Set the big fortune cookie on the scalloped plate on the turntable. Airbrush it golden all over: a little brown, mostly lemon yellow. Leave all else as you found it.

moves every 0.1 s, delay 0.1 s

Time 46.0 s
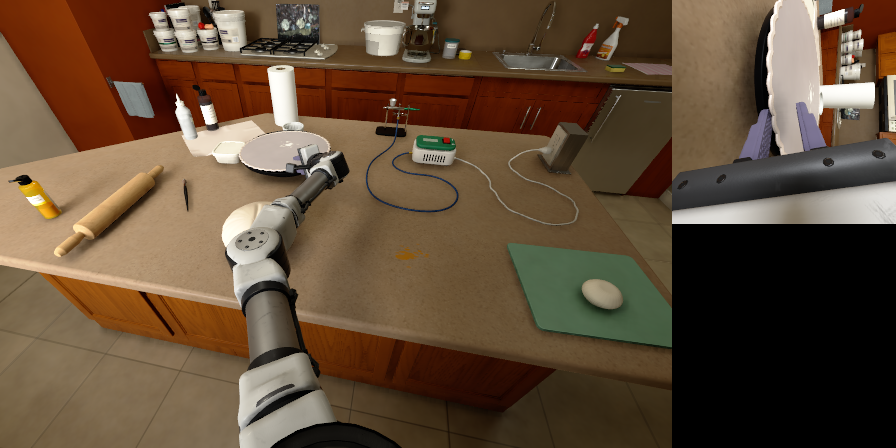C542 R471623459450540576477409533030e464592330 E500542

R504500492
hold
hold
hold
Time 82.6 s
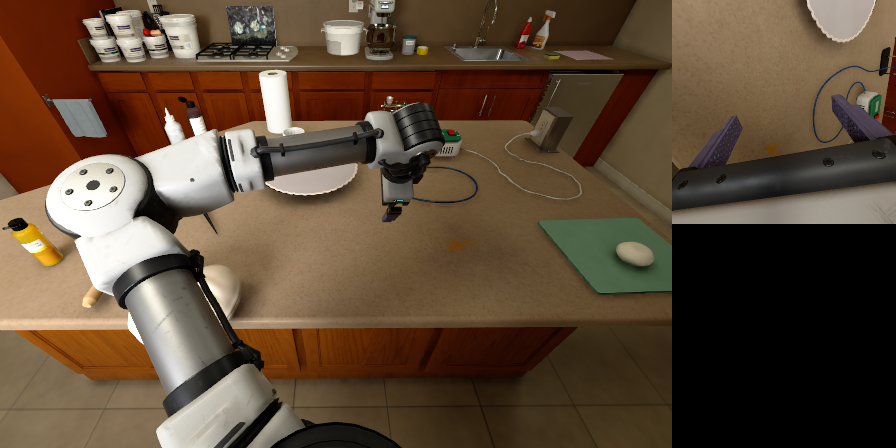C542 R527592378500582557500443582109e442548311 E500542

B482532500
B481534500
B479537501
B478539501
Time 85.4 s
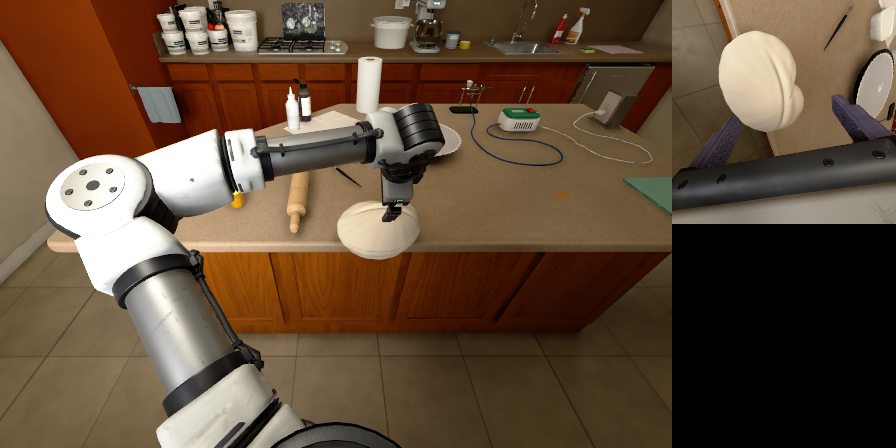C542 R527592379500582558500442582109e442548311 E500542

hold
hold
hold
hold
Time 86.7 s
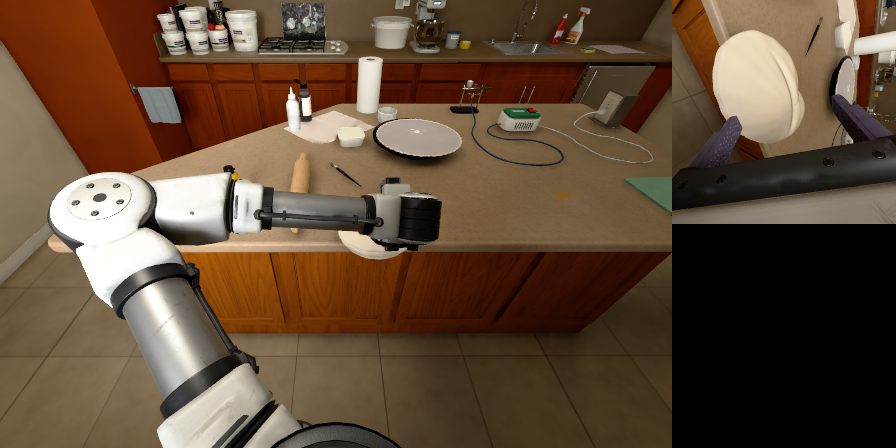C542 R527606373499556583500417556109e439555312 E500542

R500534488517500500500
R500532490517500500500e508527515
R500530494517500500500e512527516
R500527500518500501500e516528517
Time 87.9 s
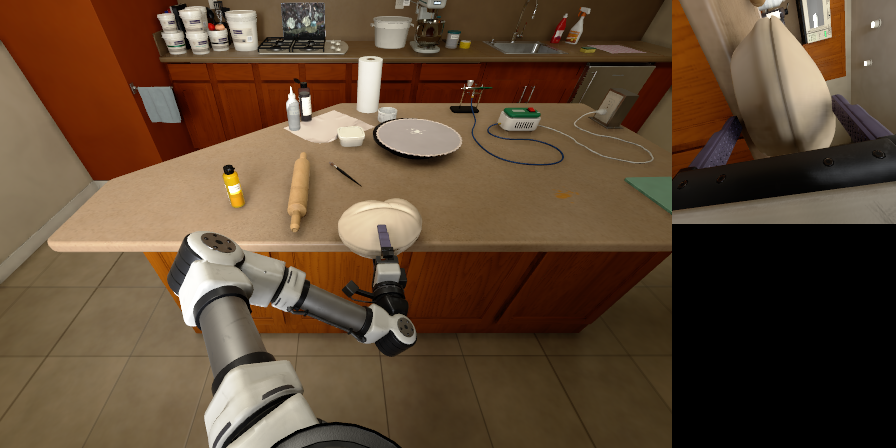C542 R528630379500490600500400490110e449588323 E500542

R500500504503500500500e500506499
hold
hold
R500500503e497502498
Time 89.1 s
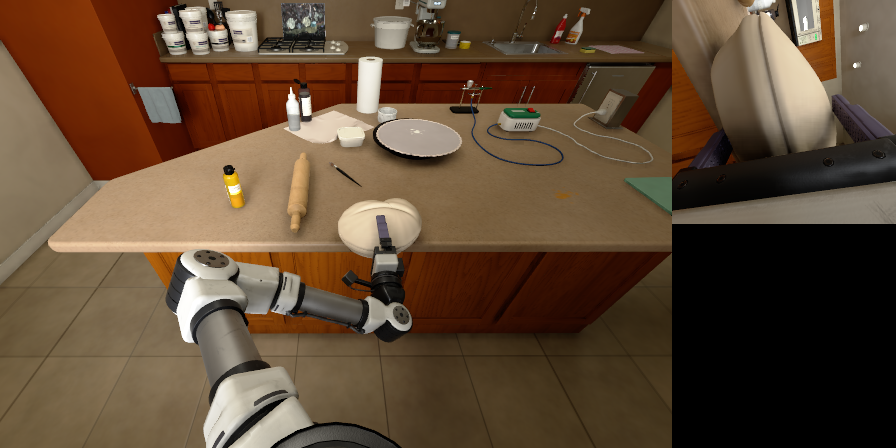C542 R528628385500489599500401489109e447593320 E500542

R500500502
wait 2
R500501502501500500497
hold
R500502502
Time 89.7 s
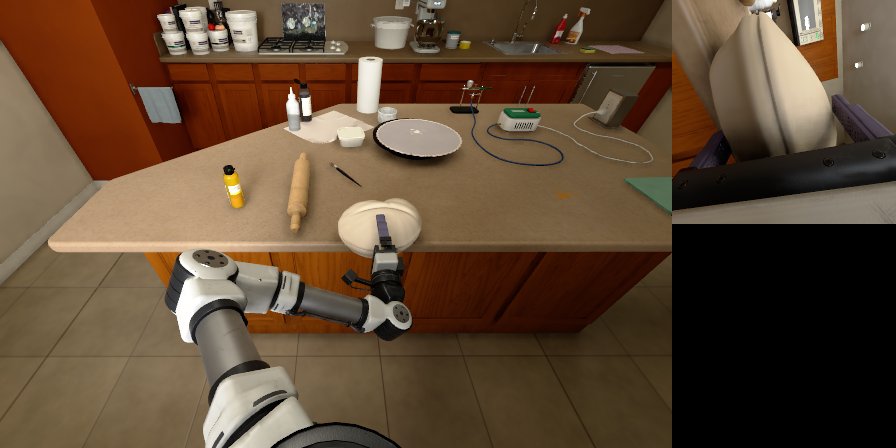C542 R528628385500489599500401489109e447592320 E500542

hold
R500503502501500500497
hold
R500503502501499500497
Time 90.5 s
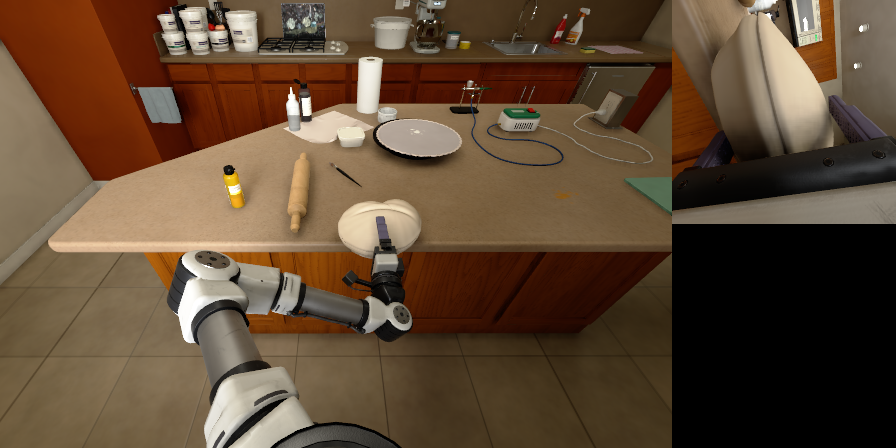C542 R528629385500488599500401488102e447593321 E500542

hold
R500501502501500500497
hold
R500501501501500500497
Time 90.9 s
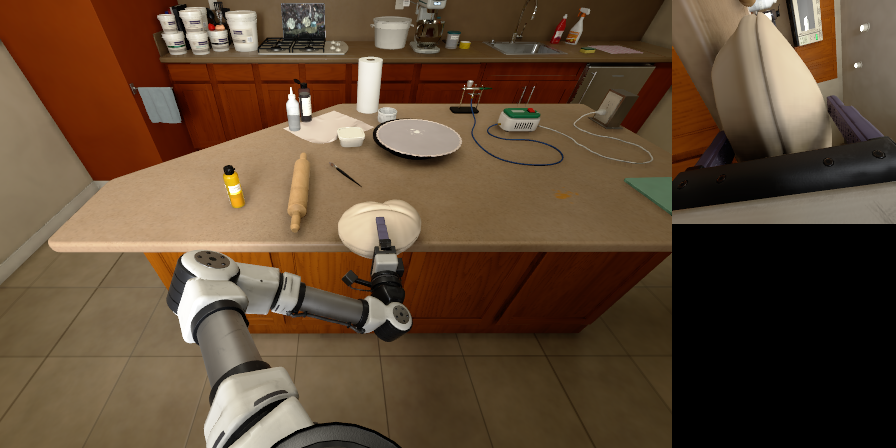C542 R528629385500488599500401488099e447593321 E500542

hold
R500500501501500500497
hold
R500500501500500500497
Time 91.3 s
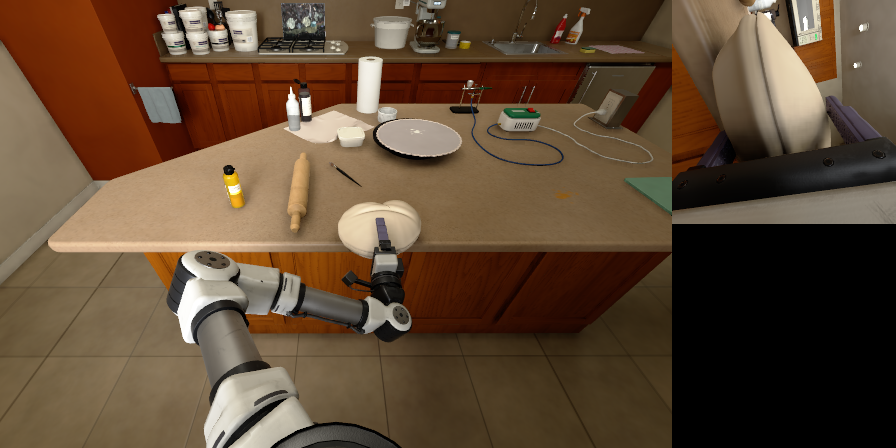C542 R528629385500488599500401488096e447593320 E500542

hold
R500499501501500500497
hold
R500499501501500500497
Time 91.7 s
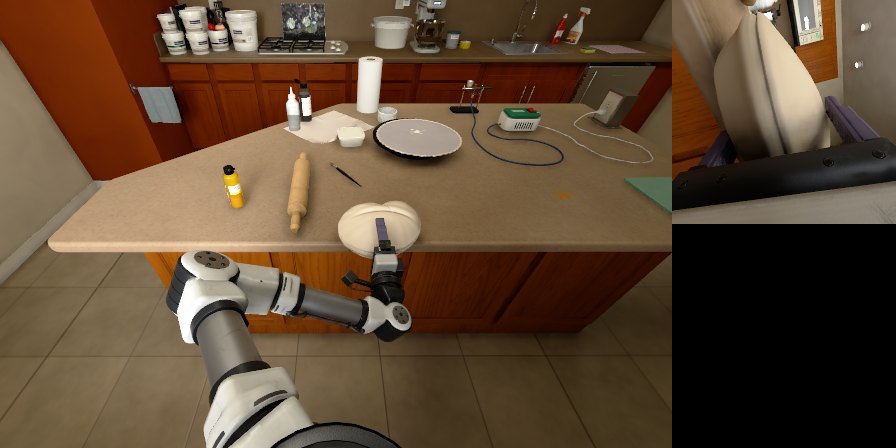C542 R528629385500489599500401489094e447593320 E500542

hold
R500496500504500500497
R500494498506499500500
R501494497
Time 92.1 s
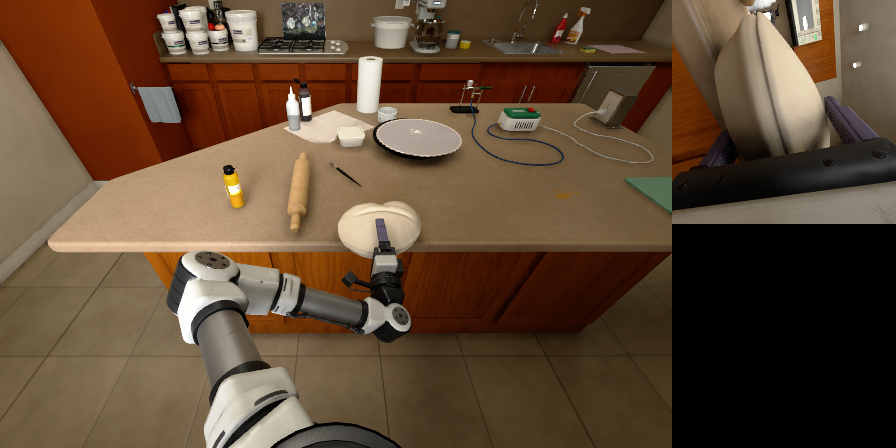C542 R528629384500486599500401486093e447594320 E500542

R501494496
R500496494
R499497494e497507496
hold
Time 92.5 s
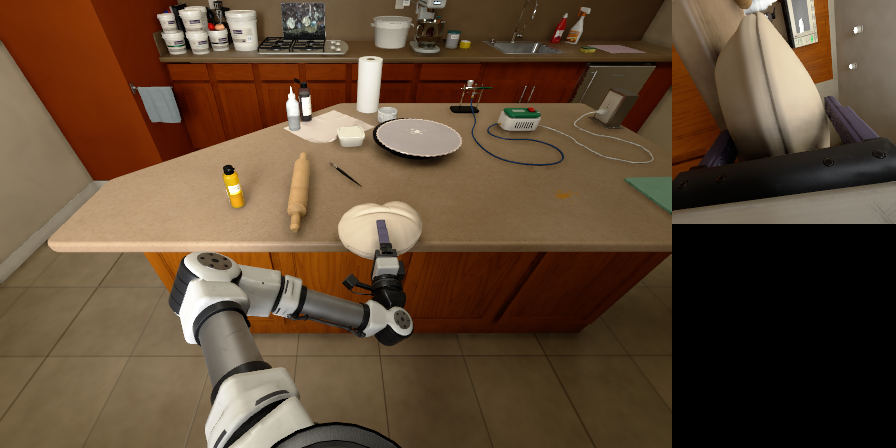C542 R528629382499485599501401485093e447595320 E500542

R500497499502500499516
hold
R500497500501500500500
R500500500499500500500
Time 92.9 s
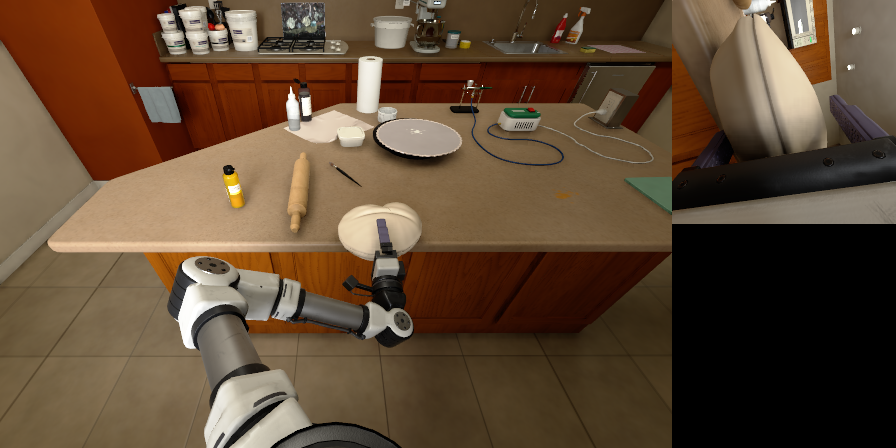C542 R528628382499484599500401484109e446596320 E500542

hold
R500502500499500500500
R500501500499500500500
R500501500
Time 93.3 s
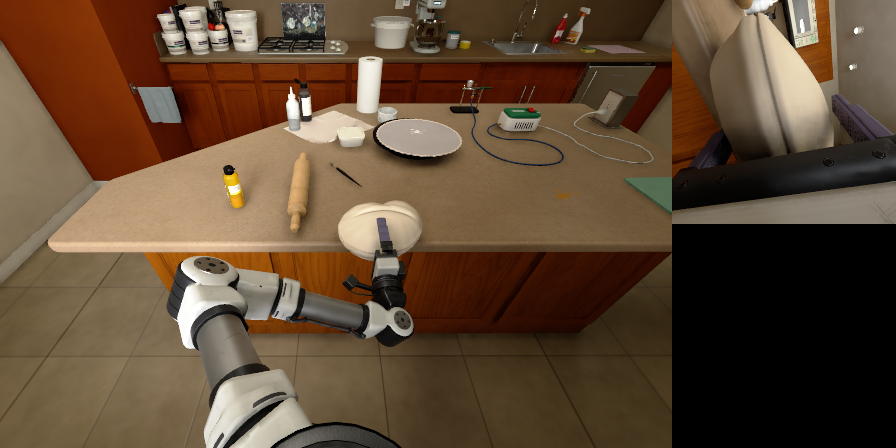C542 R528628382499486599500401486109e446596319 E500542

hold
hold
hold
R500500503499501500500
R499500506
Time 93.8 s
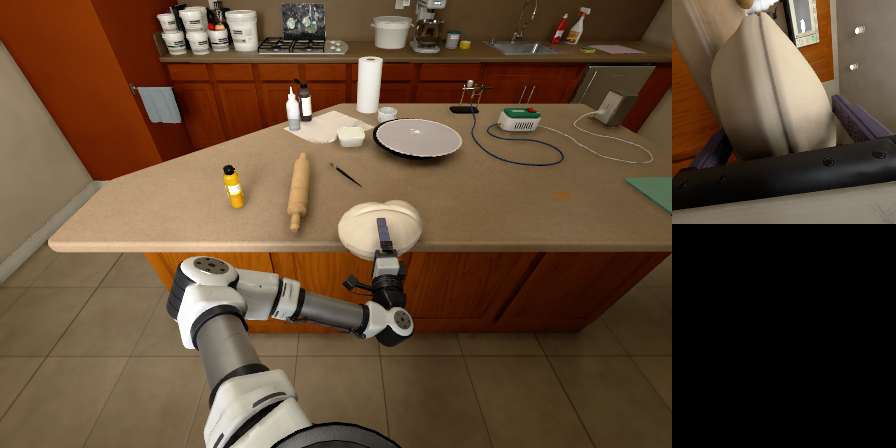C542 R528628382499486599500401486110e446596319 E500542

R499501507499500501500
R499502506498500501500
R500502505
hold
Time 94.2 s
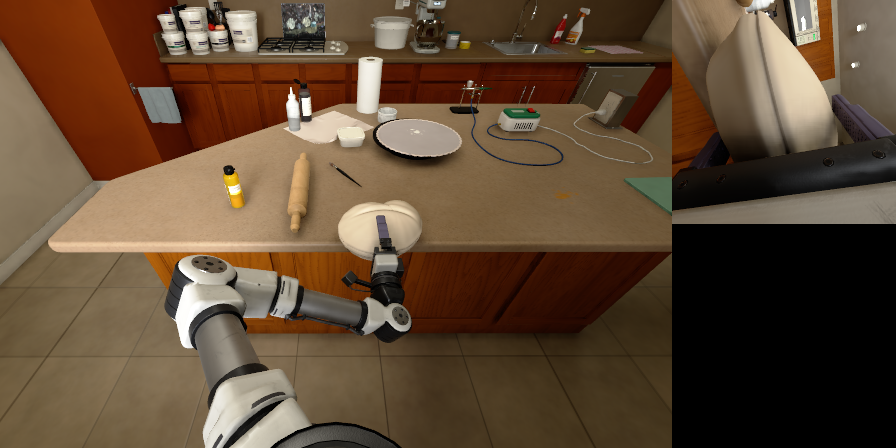C542 R528628385501487599500401487110e446595319 E500542

hold
R500502502499500500497
hold
R500503502
hold
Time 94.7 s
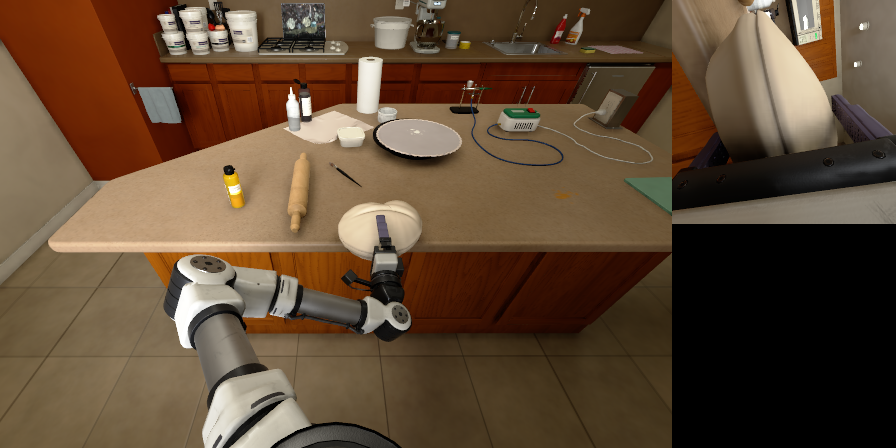C542 R528628385501488599500401488109e446595319 E500542

R500504502500499499497
R500504502
R500504502499500500497
hold
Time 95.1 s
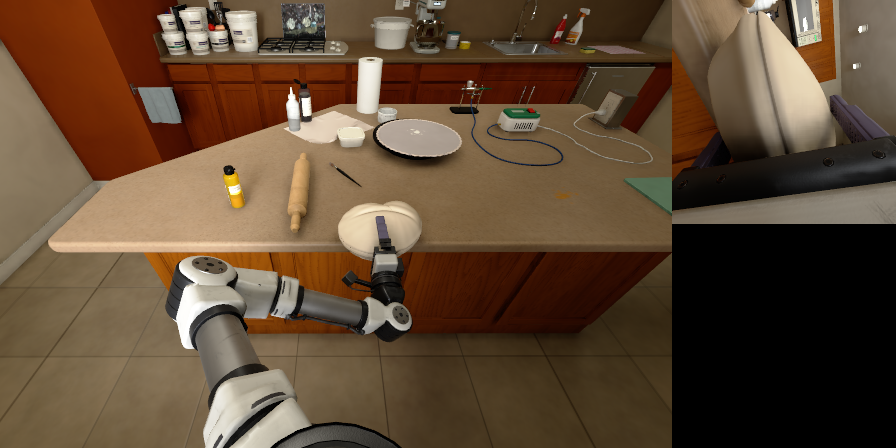C542 R528629385500488599500401488104e446595319 E500542

R500503502499500500497
hold
R500503502500500500497
hold
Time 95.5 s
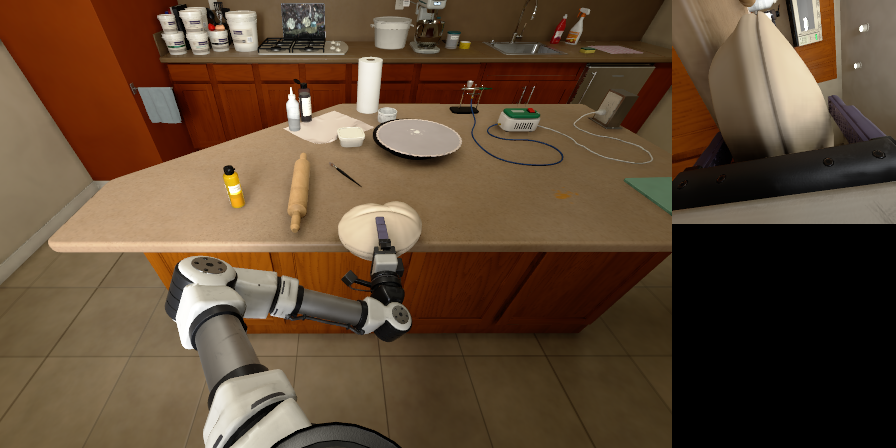C542 R528629385500488599500401488101e446595319 E500542

R500502502499500500497
hold
R500502502500500500497
hold
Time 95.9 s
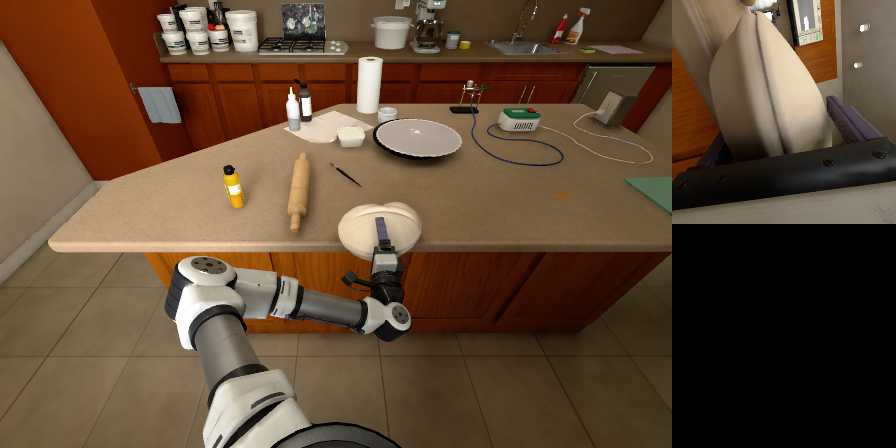C542 R528629385500488599500401488098e446595319 E500542

R500501502500500500497
R500501502500500500497
R500501501500500500497
R500500501500500500497
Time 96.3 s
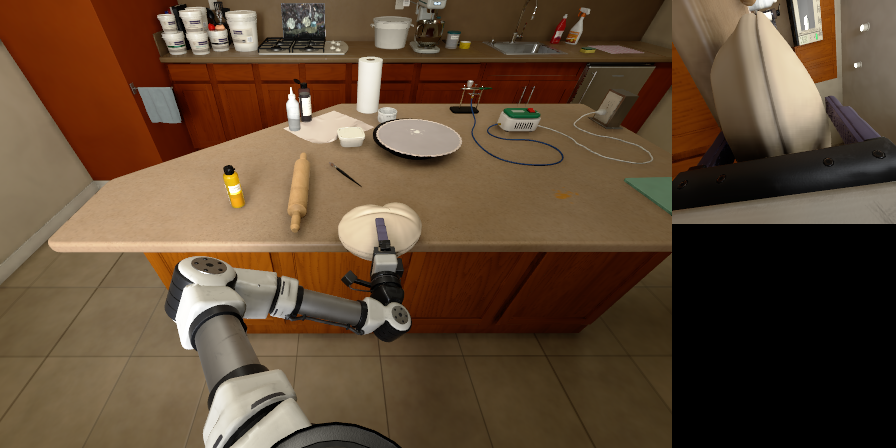C542 R528629385500488599500401488095e446595319 E500542

R500500501500500500497
R500500501500500500497
hold
R500500501500500500497
hold
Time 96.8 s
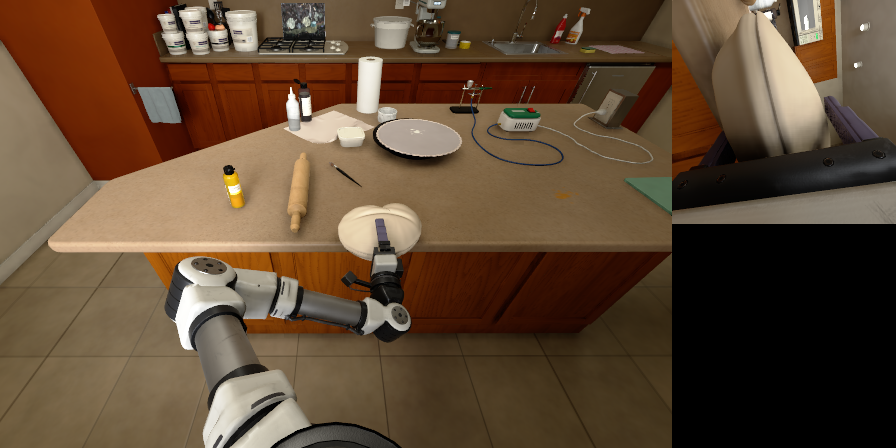C542 R528630385501489599500401489093e446596319 E500542

R500499500503499500497
R500498498507499500500
R500497497509500501500
R500497496509500501500e502512498
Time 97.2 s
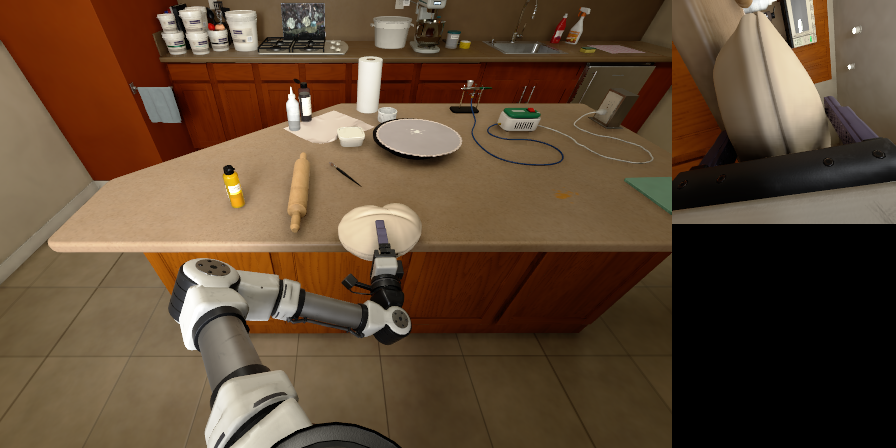C542 R528630384500481598500402481093e447598319 E500542

R499496496509500501500e500516495
R499494496509500500500e501513496
R500489496509500500500e500510496
R500485496509500500500e499509496
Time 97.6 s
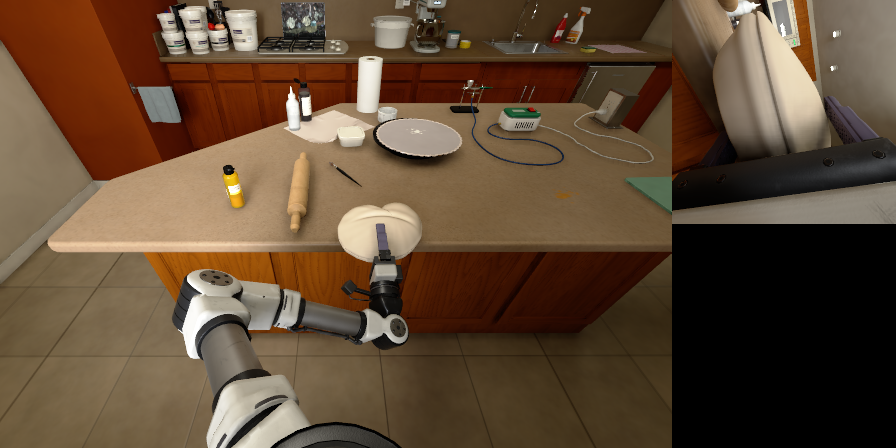C542 R528629382500472596500404472093e447602318 E500542

R500483496508500500500e498507496
R500484496508500500500e498506496
R500487498506500499500
hold
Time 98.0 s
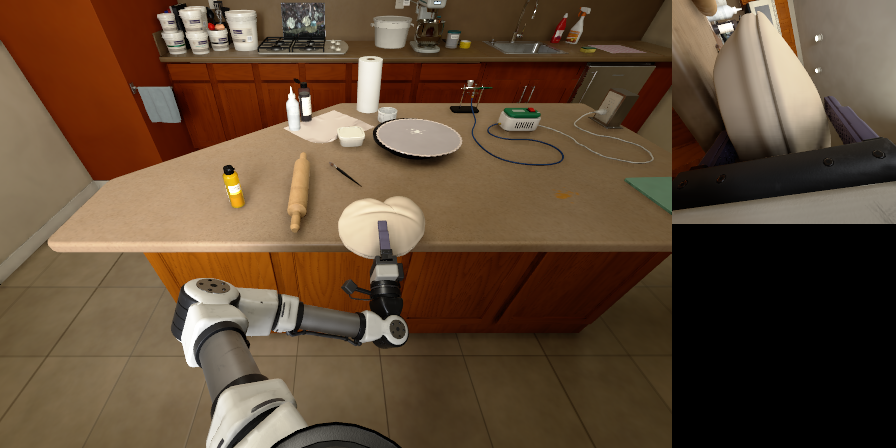C542 R528623381500462592500408462093e446606316 E500542

hold
R500498500502500500500
hold
hold
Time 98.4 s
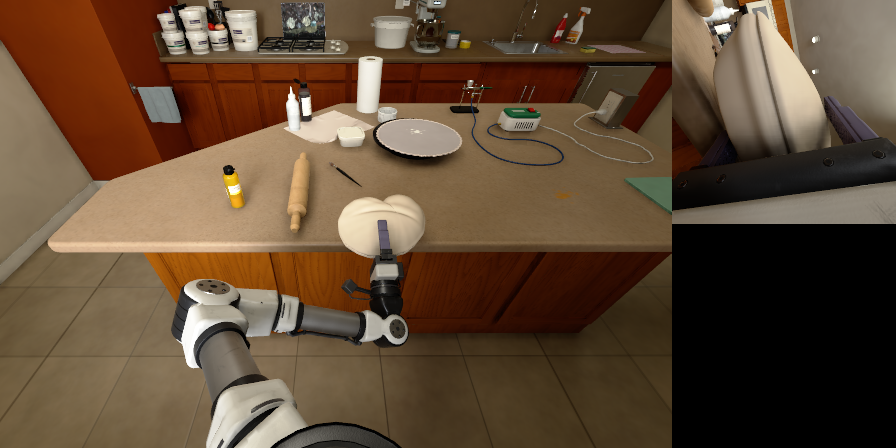C542 R528623381500461592500408461093e446606316 E500542

hold
hold
R500496500
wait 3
R500485499e493506492
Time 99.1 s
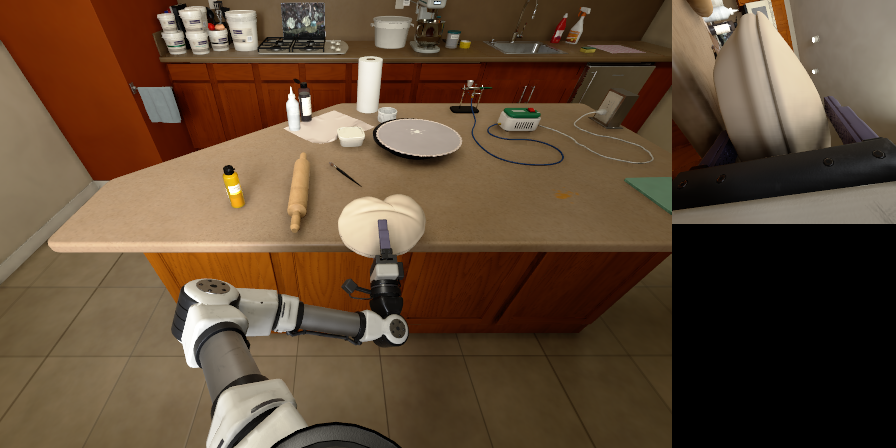C542 R528623381500461592500408461093e446606316 E500542

R500473499e489504490
R499467499
R500467499
R500468500
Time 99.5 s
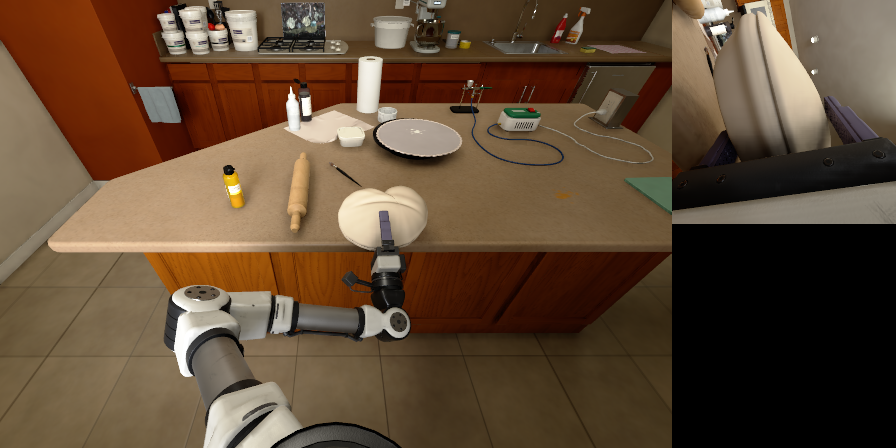C542 R528614381500462592500408462093e442606313 E500542

R500468500501500499500
R500468500e495484502
R500469500
R500470503
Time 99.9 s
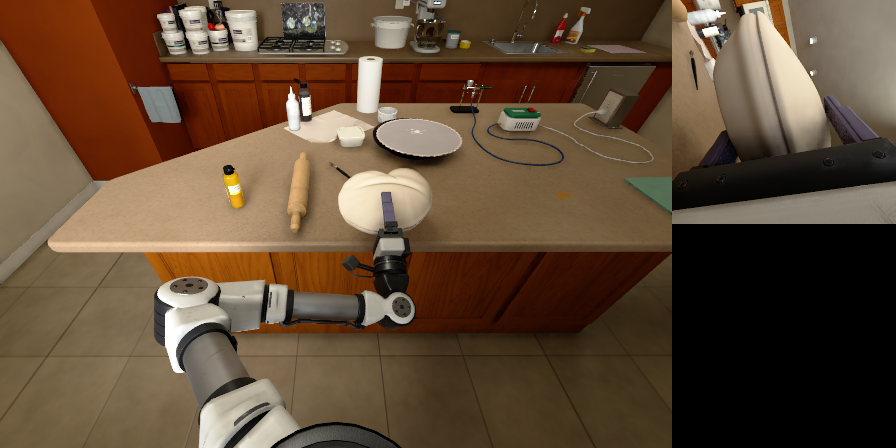C542 R528600381500462593500407462093e440598314 E500542

R500471507
R500473511
R500475514e499484504
R500476517
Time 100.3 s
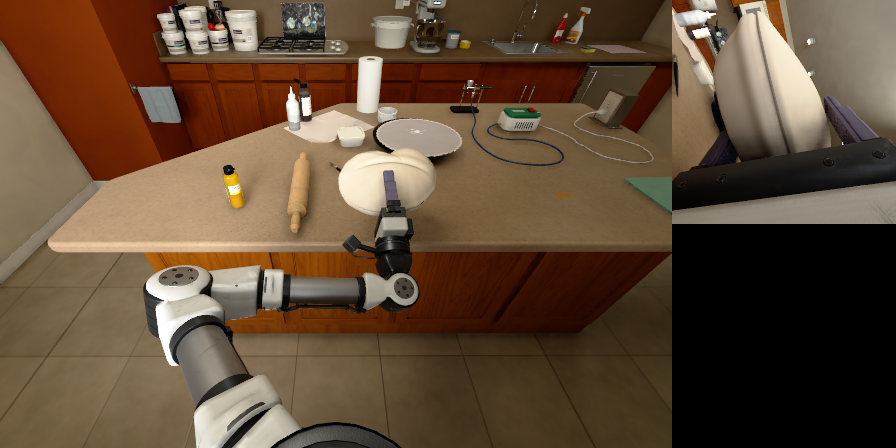C542 R528589385499462593500407462093e440593315 E500542

R499476520
R499478521
R499479521
R500479521
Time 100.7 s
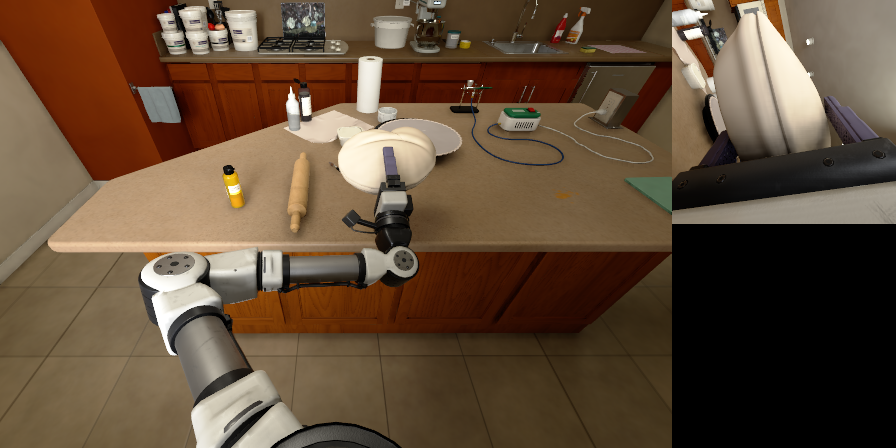C542 R528581394499462593500407462093e441588316 E500542

R500479520
R500486512e502491503
R499493504
R500497500501501499500
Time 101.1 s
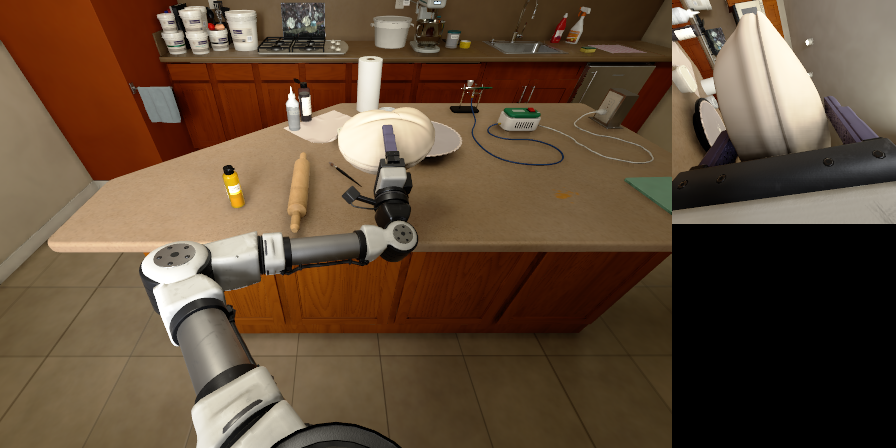C542 R528575401500462593500407462093e442585317 E500542

hold
hold
hold
B506497500
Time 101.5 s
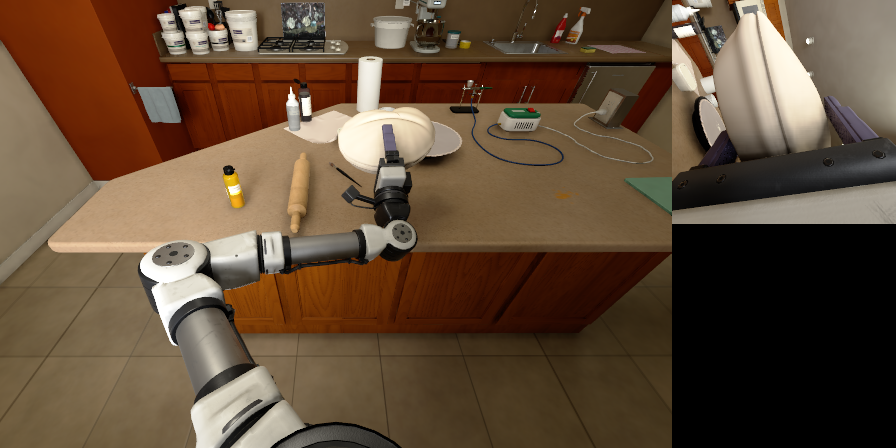C542 R528575401500462593499407462093e441585317 E500542

B516491500
B527484500
B537478500
R501499501 B546474500
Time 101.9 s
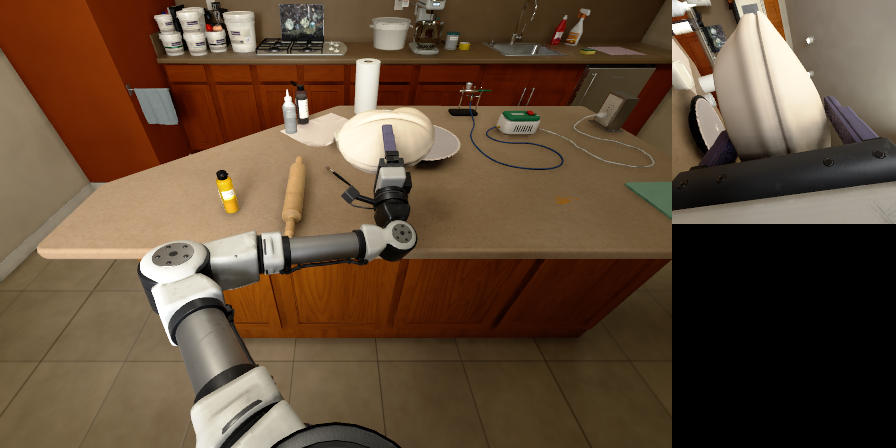C542 R528575401500462593500407462093e441585317 E500542

B552471500
B555469500
B555468500
B554469500
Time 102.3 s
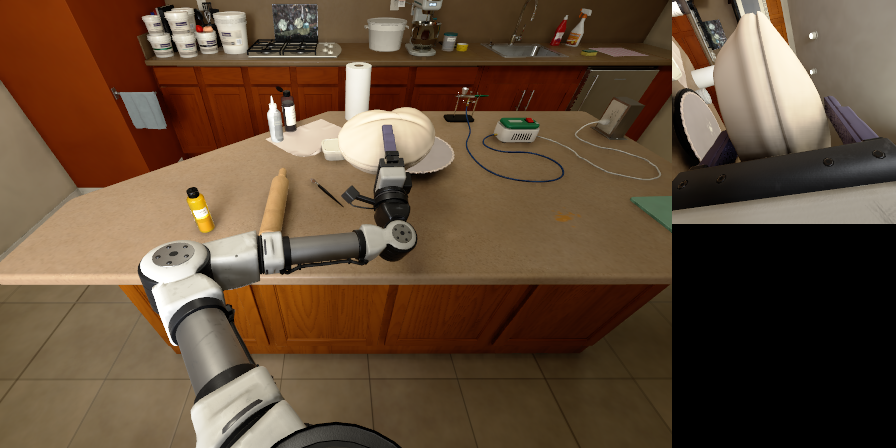C542 R528575401500463593500407463093e441585317 E500542

B550471500
B544474500
B536479500
R499496498502500500500 B526485499
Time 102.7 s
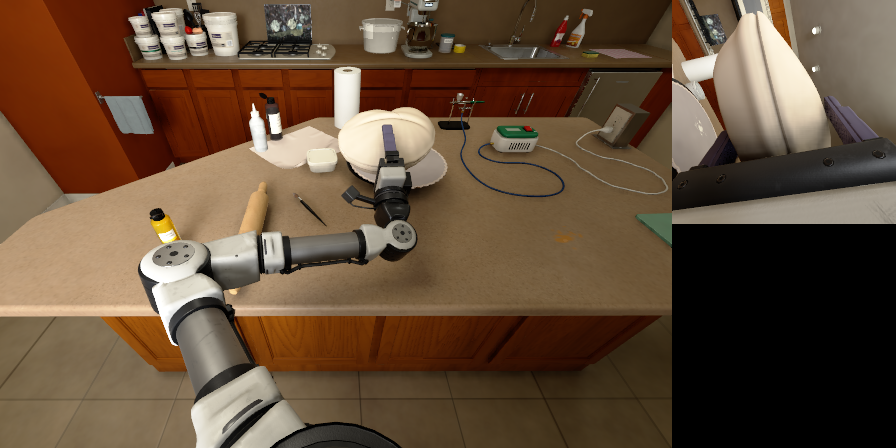C542 R528576401500463593500407463093e441585317 E500542

B515492499
hold
hold
hold
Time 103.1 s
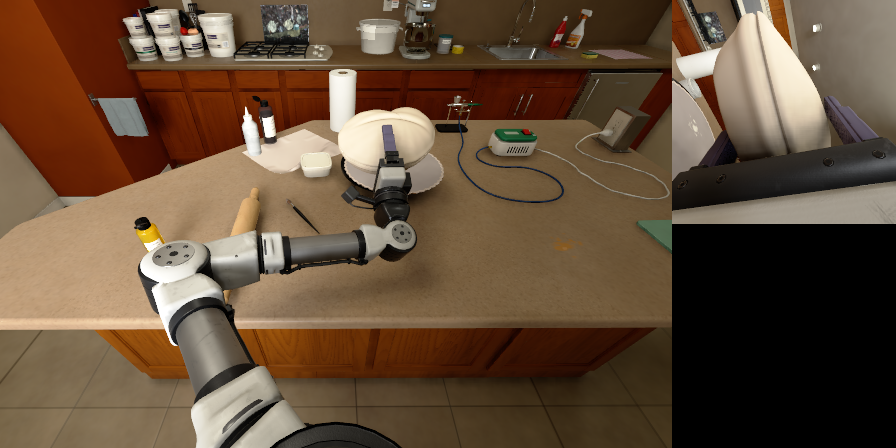C542 R528575401500462593500407462093e441585317 E500542

hold
hold
hold
R500496499
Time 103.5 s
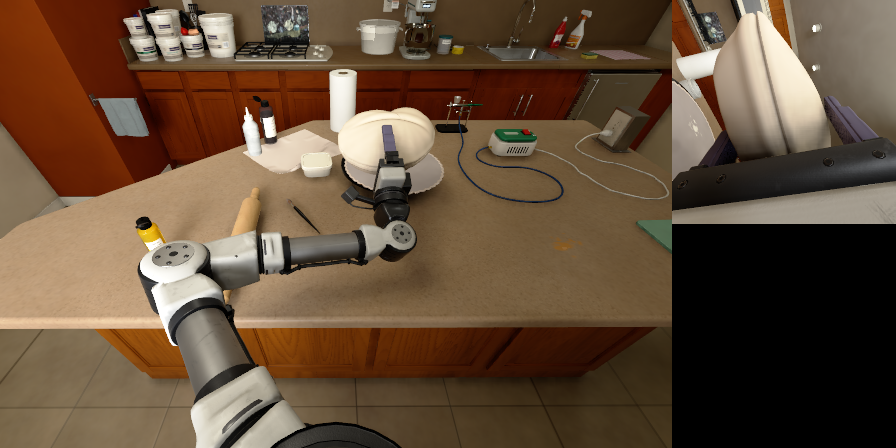C542 R528575401500462593500407462093e441585317 E500542

hold
hold
hold
R504500512
R509502525
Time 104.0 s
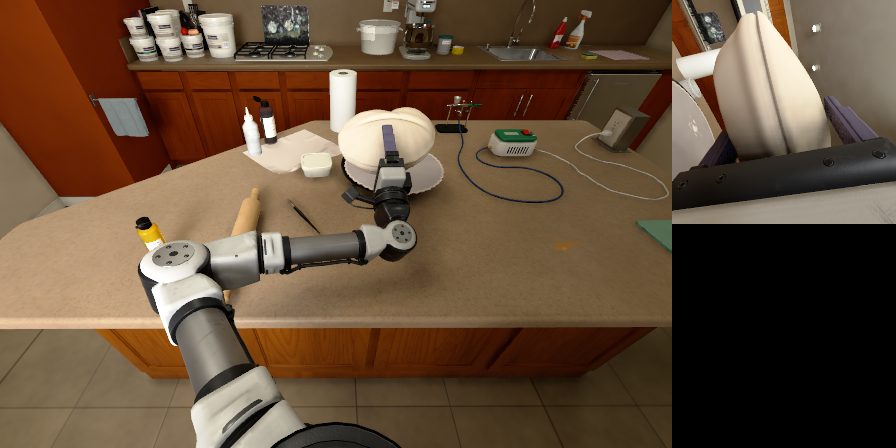C542 R528576403500462593500407462093e443586318 E500542

R511504530
R511504529500500499500e518499513
R511503528500500499508e518500512
R511502529e519500512
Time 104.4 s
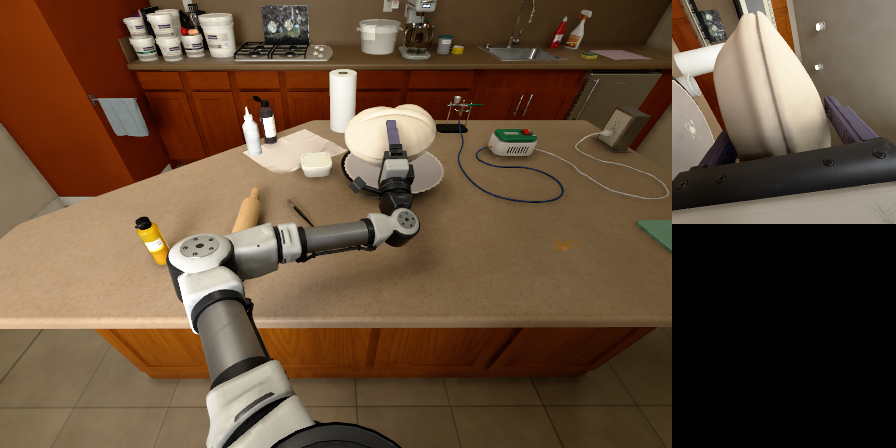C542 R533579415500463593500407463093e450587324 E500542

R511503529e519502511
R511503529501500500500
R511502529
R511502529
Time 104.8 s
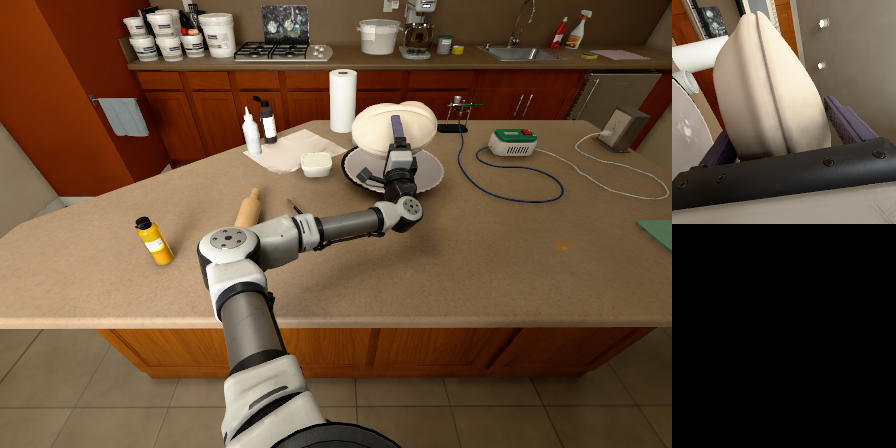C542 R538581428500464593500407464093e459588328 E500542

R511503529500500499500
R511503529e524501509
R511503528e526500509
R511502528e527499508
